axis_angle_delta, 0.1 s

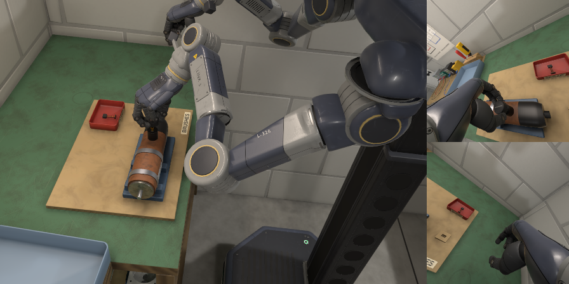R 483 -286 1054, 6 0 -100, 100 -5 6, 17, tips 15 25 124, 15 70 126, 7 44 74, -10 40 66, -21 39 59. L 503 9 1005, 0 0 -100, -87 -50 0, 22, tips 15 -27 124, 23 -65 125, 6 -63 125, -10 -43 56, -22 -42 51. Base. Camera 338 762 1685, 1 -72 -70, -99 -8 8

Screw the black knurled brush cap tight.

right position: 0.0 -0.3 0.0; rotation: -0.90 0.21 -0.38 0.3; gripper: 1.7; thumb: 0.0 0.0 0.0; index: 0.0 0.0 0.0; middle: 0.0 0.0 0.0; ring: 0.0 0.0 -0.1; little: 0.0 0.0 0.0
left position: 0.0 0.1 -0.1; rotation: -0.98 -0.16 0.08 0.3; gripper: 0.6; thumb: 0.1 -1.6 -0.5; index: -0.1 0.7 -0.2; middle: 0.0 0.8 -0.3; ring: 0.0 0.0 0.0; little: 0.1 0.1 0.1
base: 0.0 0.0 0.0
